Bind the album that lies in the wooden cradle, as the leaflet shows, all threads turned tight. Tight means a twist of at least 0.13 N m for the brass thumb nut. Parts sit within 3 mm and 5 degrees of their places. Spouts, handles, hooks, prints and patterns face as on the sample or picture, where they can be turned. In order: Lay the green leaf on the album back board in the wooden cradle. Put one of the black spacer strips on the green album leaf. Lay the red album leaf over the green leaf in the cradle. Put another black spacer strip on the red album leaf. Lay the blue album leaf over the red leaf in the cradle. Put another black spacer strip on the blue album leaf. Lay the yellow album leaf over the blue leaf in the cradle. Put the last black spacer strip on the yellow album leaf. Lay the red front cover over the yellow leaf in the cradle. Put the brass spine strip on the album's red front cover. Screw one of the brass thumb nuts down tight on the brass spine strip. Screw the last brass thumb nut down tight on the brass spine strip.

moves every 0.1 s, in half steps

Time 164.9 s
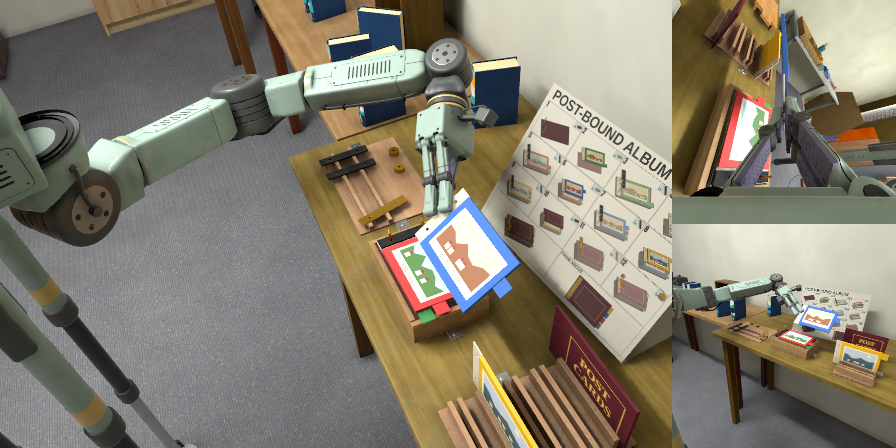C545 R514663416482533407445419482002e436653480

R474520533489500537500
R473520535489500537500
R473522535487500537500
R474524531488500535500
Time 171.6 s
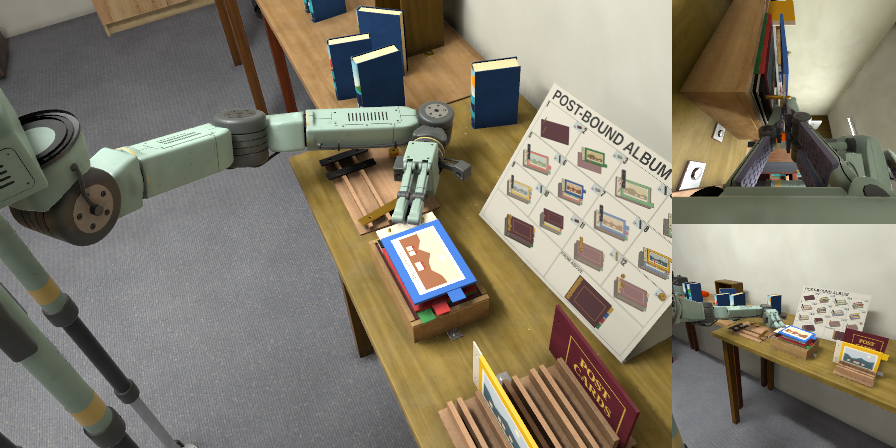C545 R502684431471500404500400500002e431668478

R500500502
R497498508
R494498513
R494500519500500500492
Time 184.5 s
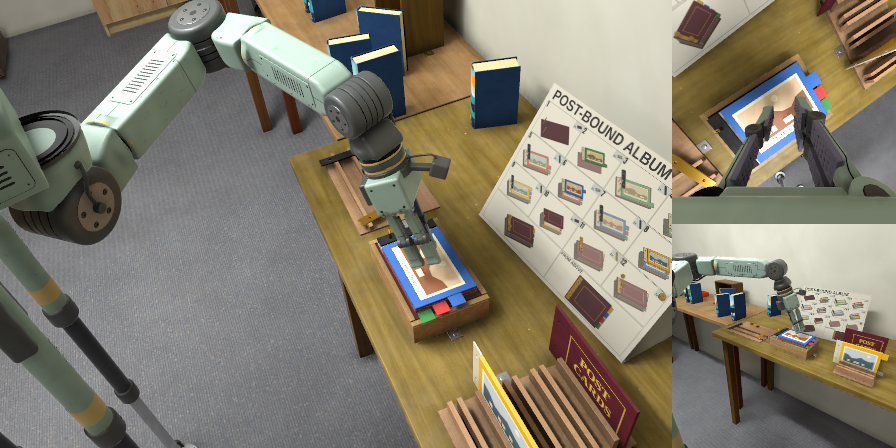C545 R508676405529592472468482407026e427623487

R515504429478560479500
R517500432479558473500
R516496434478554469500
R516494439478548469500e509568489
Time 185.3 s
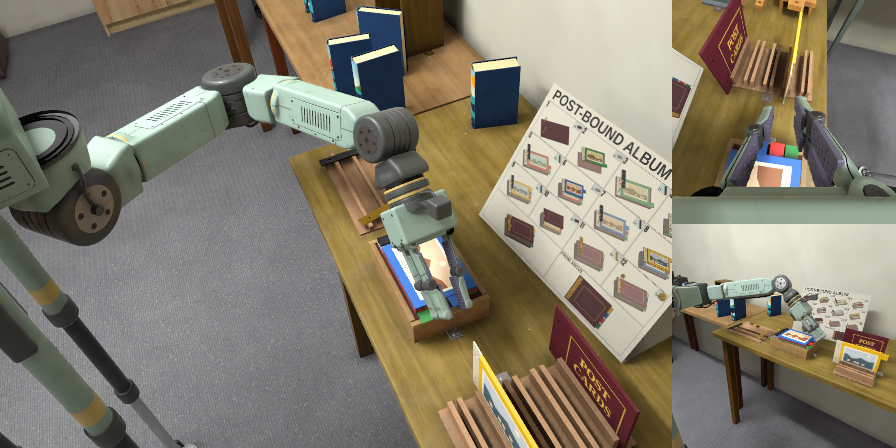C545 R514675380526566429410490458026e432651483

R507494473489518476500e501536490
R506496481492512483500
R505496491495508489500
R502498496
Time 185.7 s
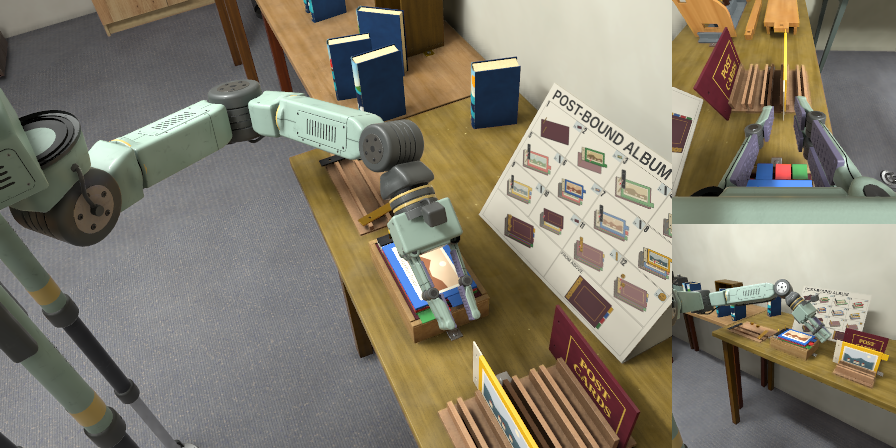C545 R515674375526558423405500468026e433657482

hold
hold
hold
R500508496500500500490
R503520490
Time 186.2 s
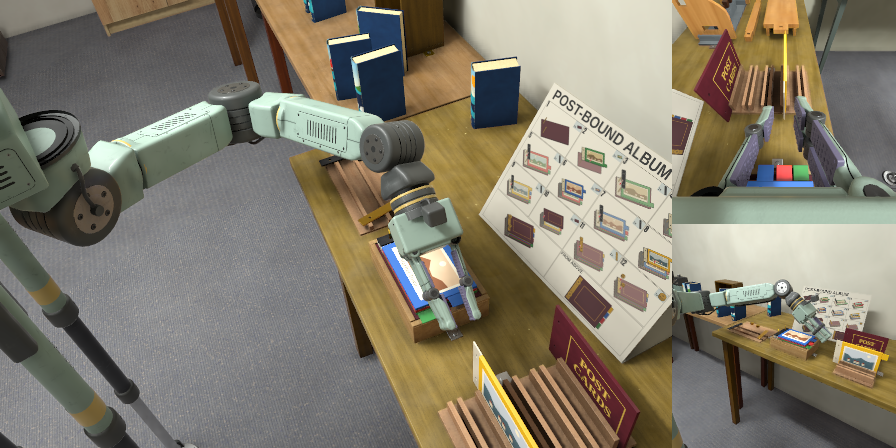C545 R515674375526557423405500468026e433657481

R506536481
R509546473
R510544467
R512532469
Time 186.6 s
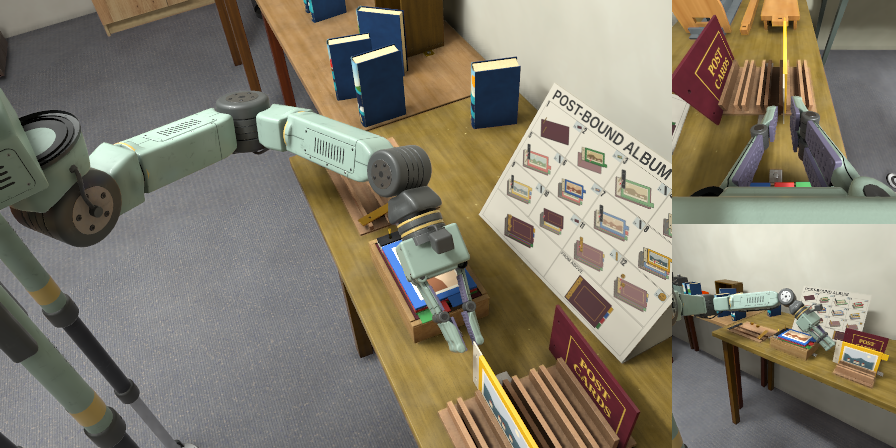C545 R517683370526557422405500468016e435661478

R507522477
R506514485500500498500
R503508490
hold
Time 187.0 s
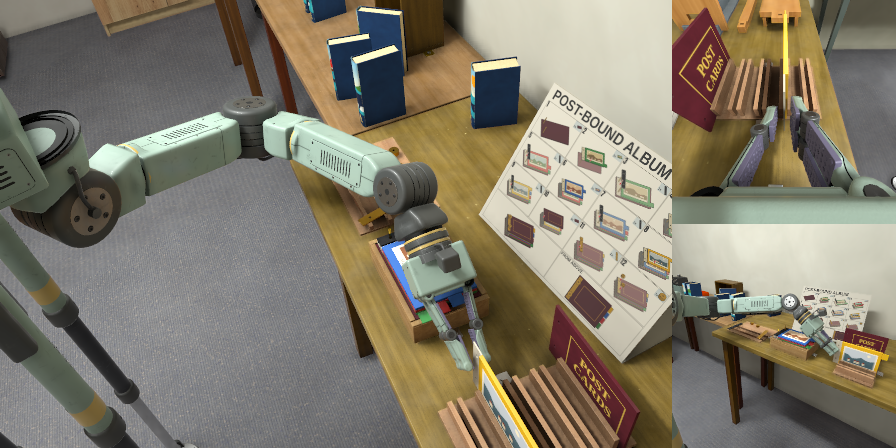C545 R518686366526557422405501468016e438662476

hold
hold
R500500500500500500484
hold
hold
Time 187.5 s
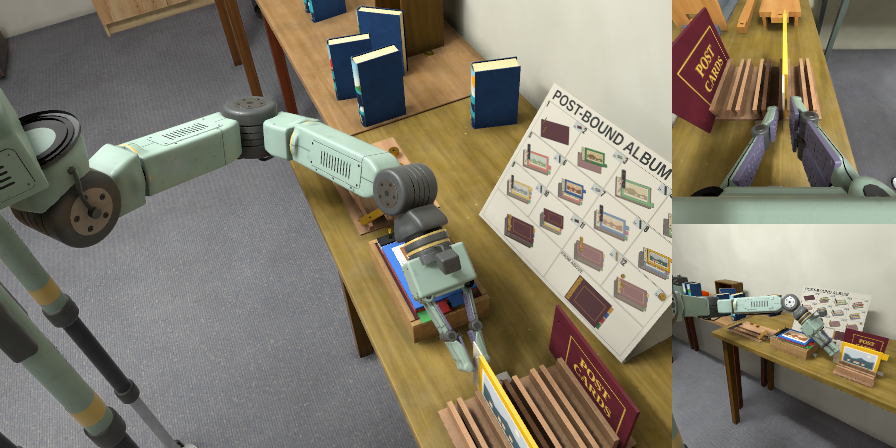C545 R518686366526557422405501468014e438662476

hold
hold
hold
hold
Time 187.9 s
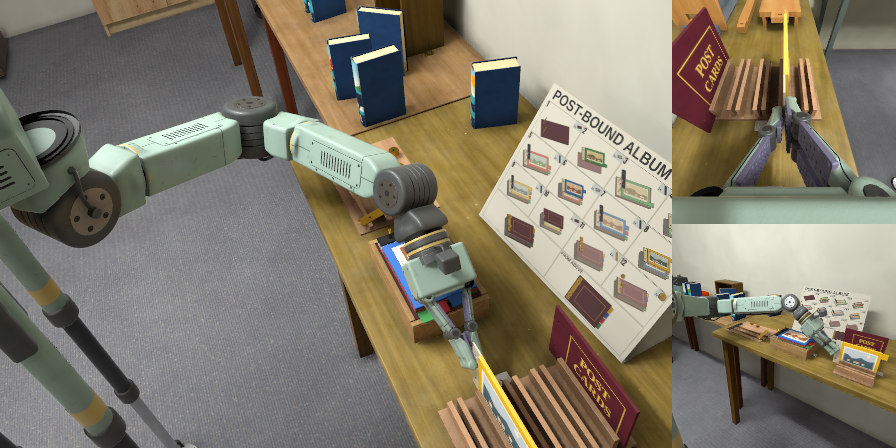C545 R518686366526557422405501468002e438662476

hold
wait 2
R500490502
R500478502
R499460506
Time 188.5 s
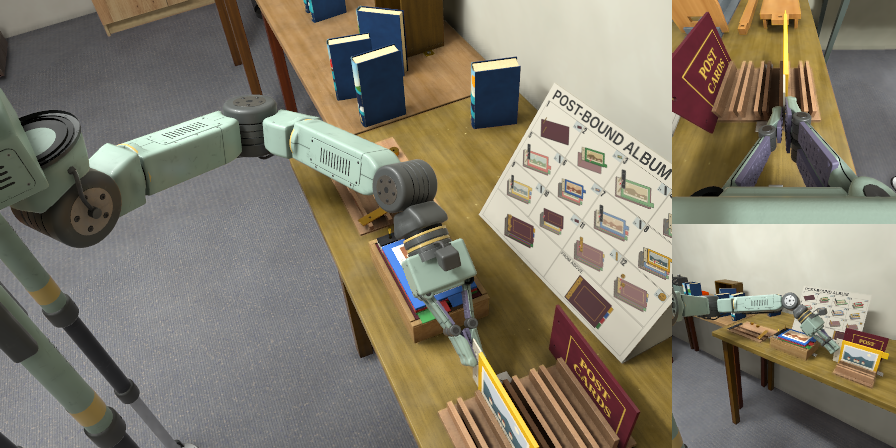C545 R518684366527557422405501468002e438661476

R497446510
R493428521
R488420531
R484422544498500504500
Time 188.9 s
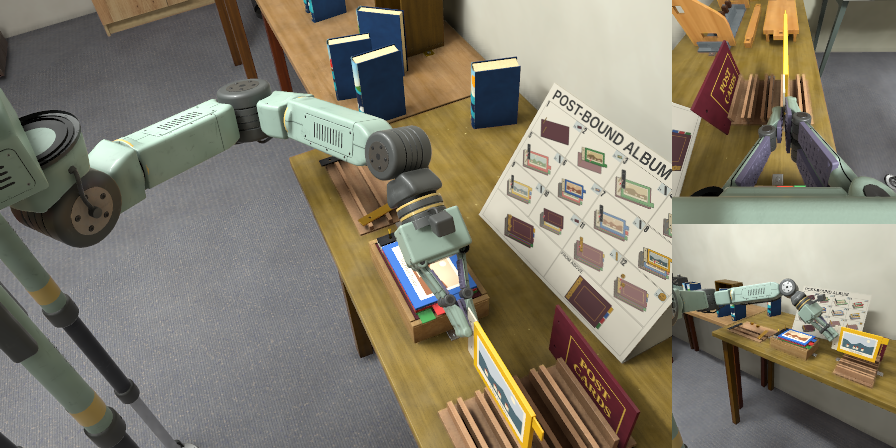C545 R517672369527557423405501468002e437654479

R483434554497500510500
R481452558494500515500
R481468558493500521500
R483482554491500527500
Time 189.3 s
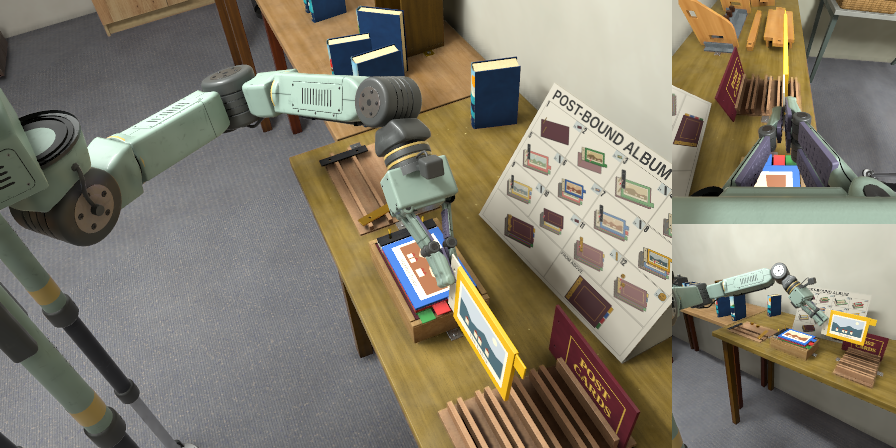C545 R513659382521557421406490468002e431650484

R486492551488502531500
R488500549488502535500
R488504547487500537500
R488506545487500537500
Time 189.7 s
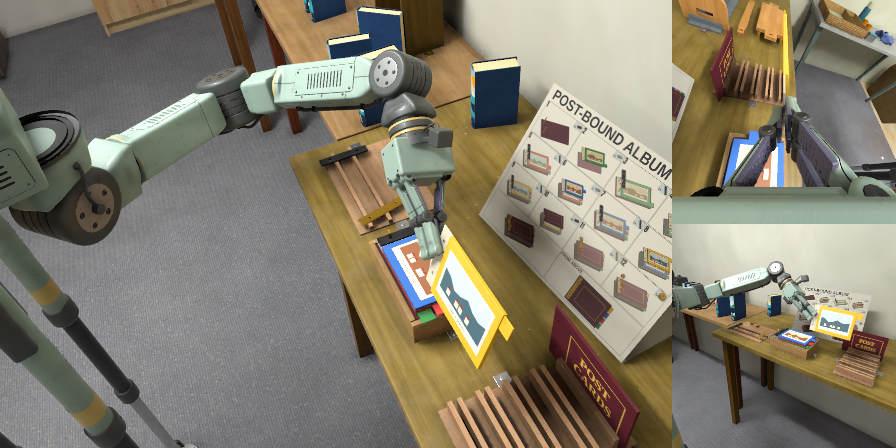C545 R510658393507553416411465470002e429652485

R488508545489500537500
R490510545489500537500
R490512545490500535500
R490512545488500535500
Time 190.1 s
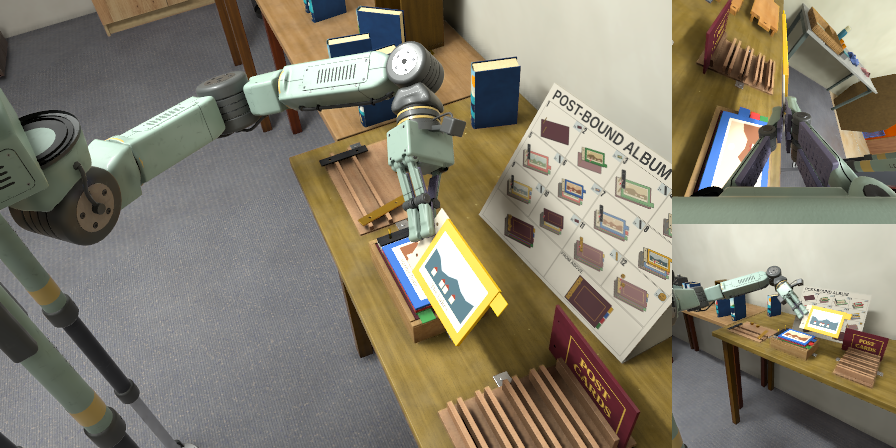C545 R508660401495547412422443474002e428654485

R491512543488500535500
R491514543487502537500
R491516541487502537500
R491518541489500537500
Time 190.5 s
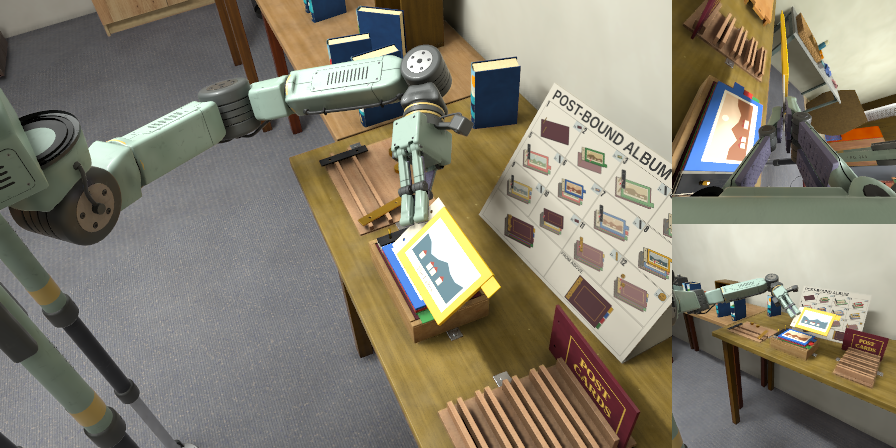C545 R505663412483534408443420482002e428657484

R491520541489500537500
R493522541488500535500
R493524539488500535500
R493524539489500537500
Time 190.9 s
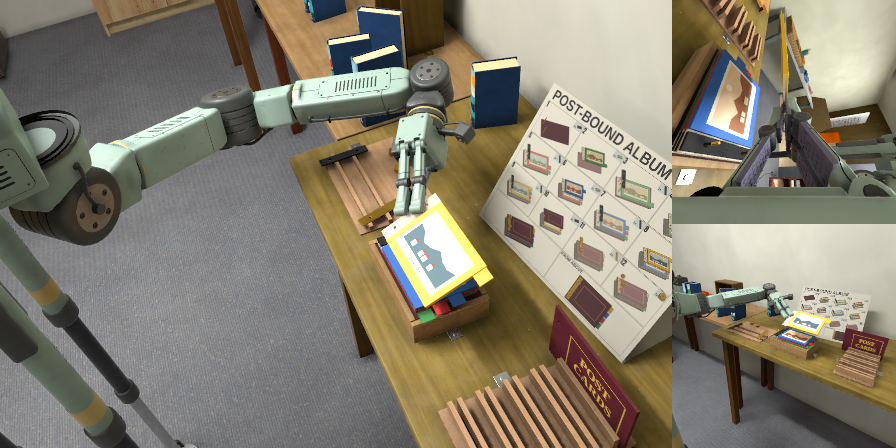C545 R504667421476520405466407489002e428660483

R494528535489502537500
R494532532488502533500
R495534528490500529500
R495532522493500523500
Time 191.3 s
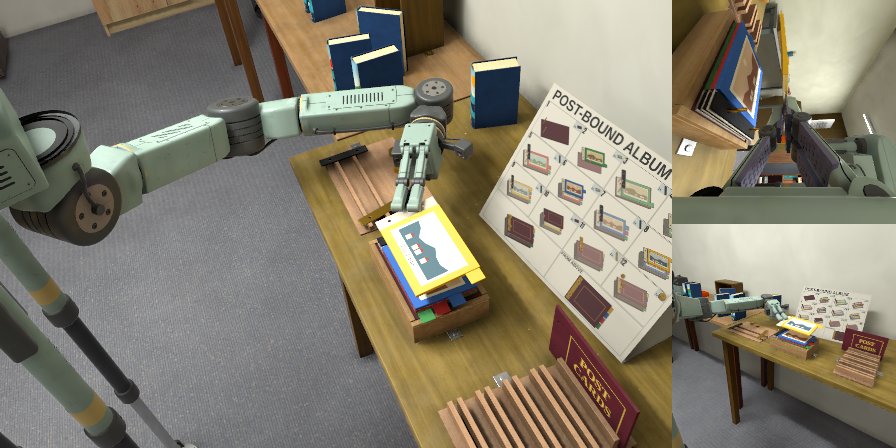C545 R503673427472507404488401496002e429665481

R498526518494500517500
R499520510497500512500
R500514504
R500508502500500502500
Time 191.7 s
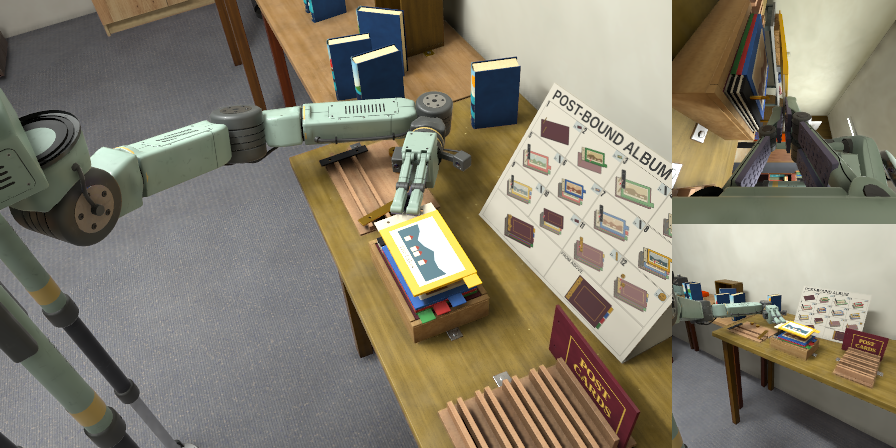C545 R502678430472500404499400500002e430667479

hold
R500500500
hold
hold
hold
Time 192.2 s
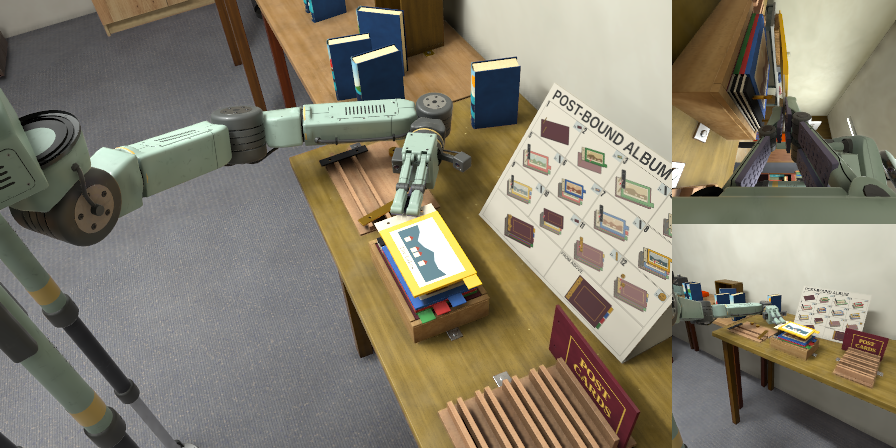C545 R502679431472500404500400500002e430667479

R500504500
R500508498
R500512498
R500510498
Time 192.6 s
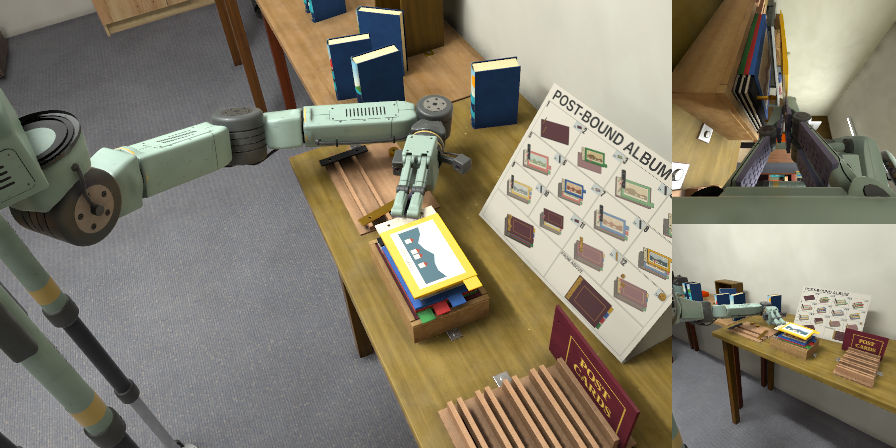C545 R502680430472500404500400500002e430668479

R500510500
R500508500
R500506500
R500506500
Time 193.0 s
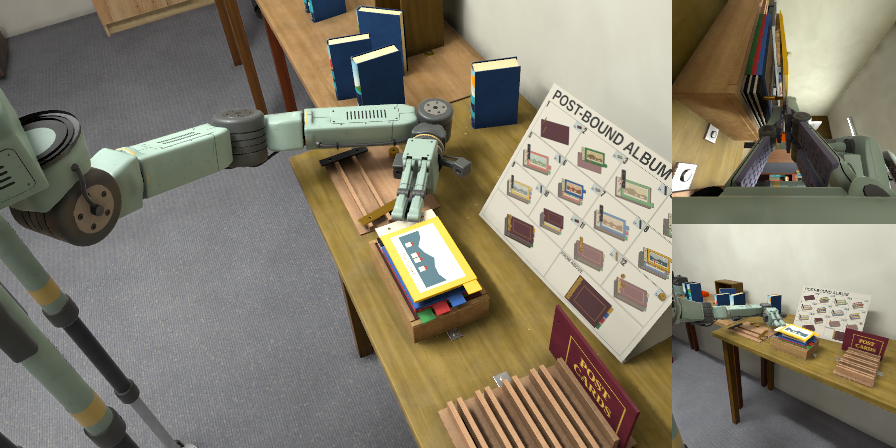C545 R502682430472500404500400500002e431668478

R500508500
R500510500
hold
hold
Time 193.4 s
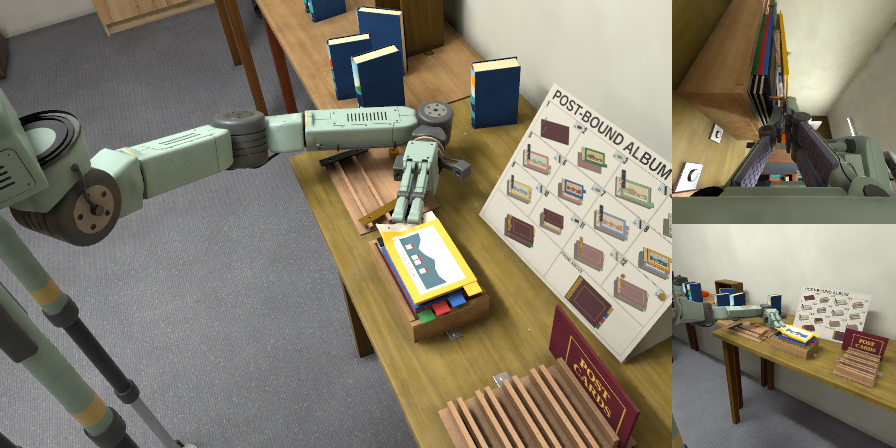C545 R502683430472500404500400500002e431669478

R500502500
hold
hold
hold
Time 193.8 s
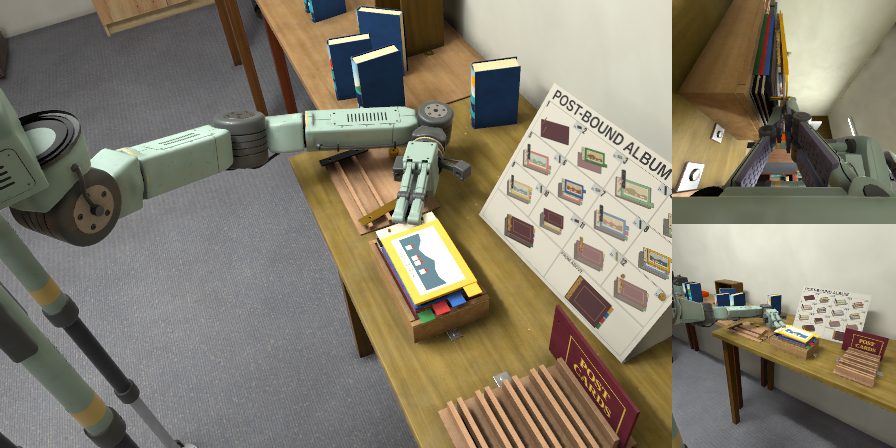C545 R502684430472500404500400500002e431669478

R500500500500500500510
hold
R500498500500500500505
R498500504
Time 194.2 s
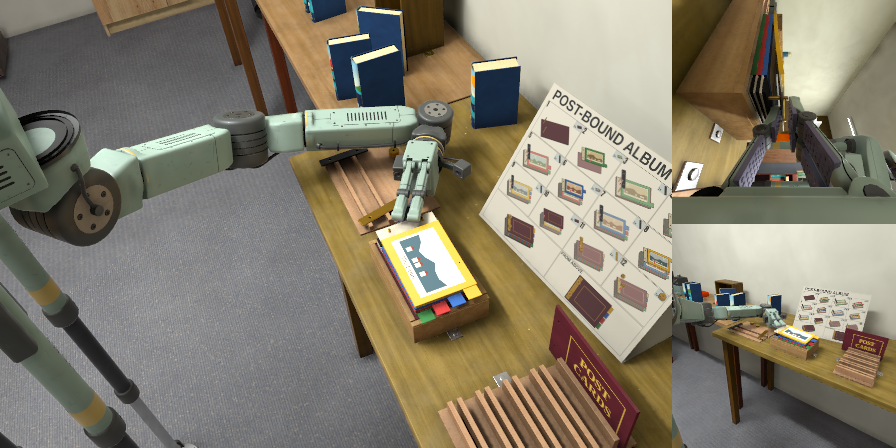C545 R502683431472500404500400500011e431669478

R495500509
R494498517
R494498519
R497500512
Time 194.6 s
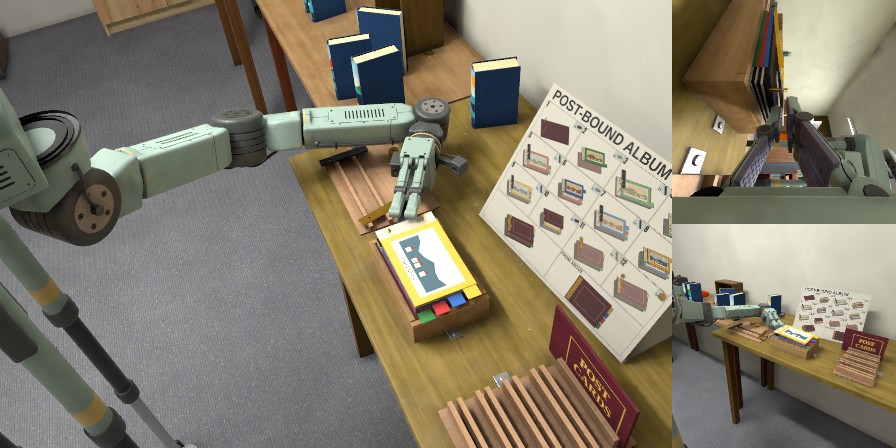C545 R501683433472500404500400500006e430669479

hold
R502500498
R502500496
R500502496
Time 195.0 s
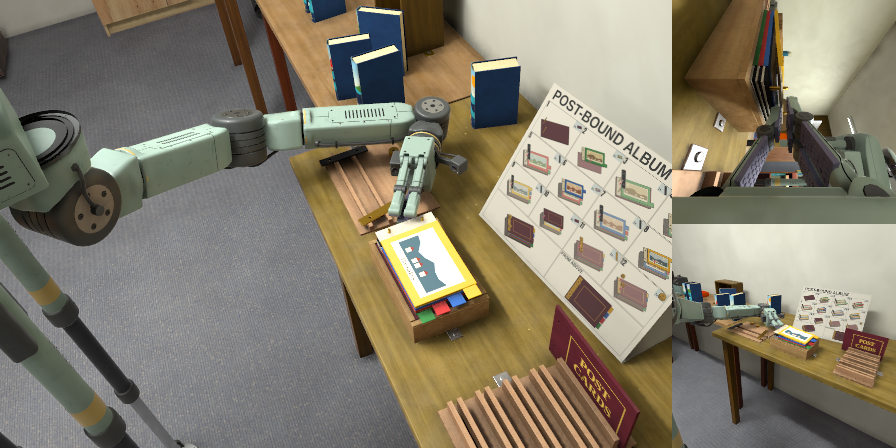C545 R501683434472500404500400500006e430669478

R500502496
R500500500504498499500
R498498504508496499500
R494494513516492498500
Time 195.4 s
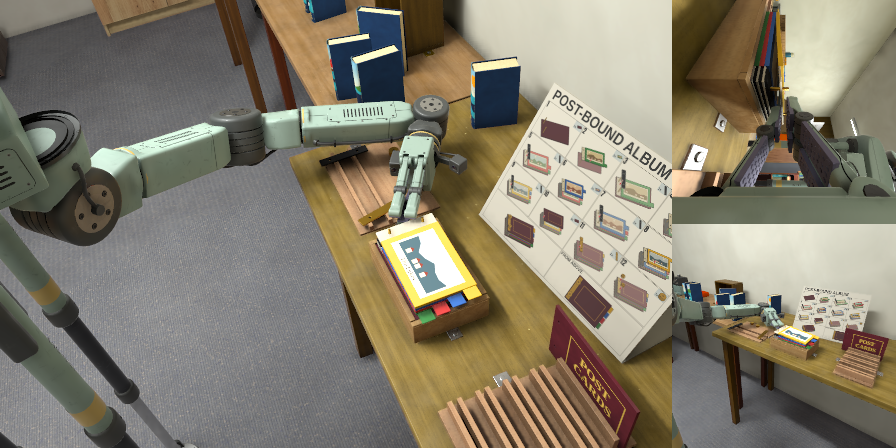C545 R501683434473503404499400497006e429668480

R494492519525488497500e465464536
R491490527533486494500
R486490531539482493500
R486492534545480494500
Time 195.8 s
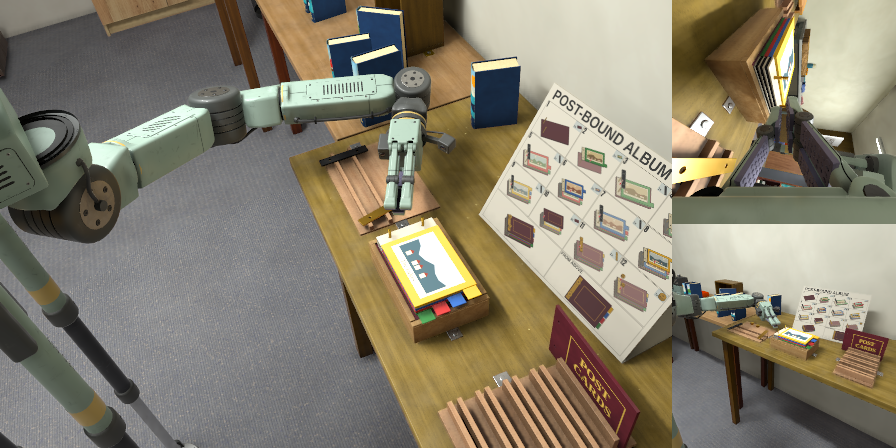C545 R499681438484525405497403475006e419659488

R483490538547478494500
R483490538547478494500
R481492540547478492500
R481492540549478492500
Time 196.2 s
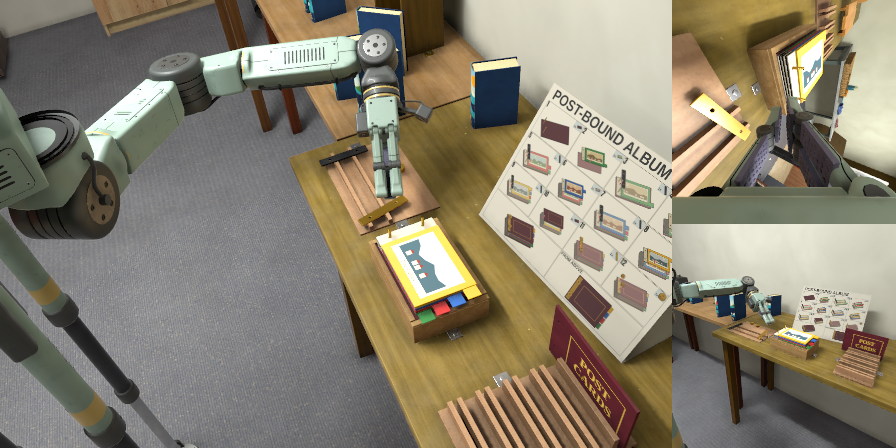C545 R495680447501558418499418442006e404645496

R481494538547478494500
R481494540547478494500
R481496540545478494500
R481498540545478494500
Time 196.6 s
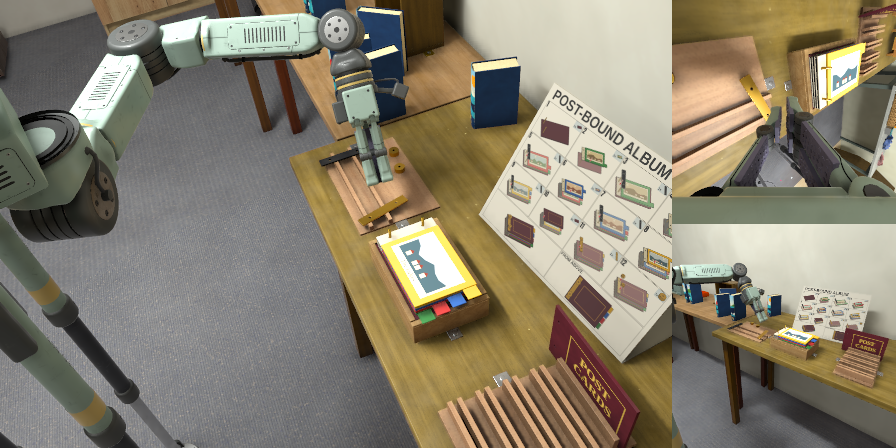C545 R491678455516582444507443418006e392630498

R481500540547478494500
R481502540547478494500
R481504538547480494500
R481508536545480494500
